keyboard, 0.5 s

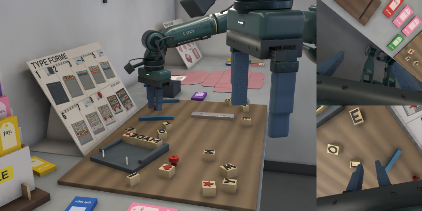R -21 345 1105, 0 100 0, -65 -1 76, 28. L 118 141 425, 0 100 0, -14 0 99, 110. Base. Camera 430, -1 30 95, 100 3 0

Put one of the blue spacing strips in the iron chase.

R> f13 w66 e36
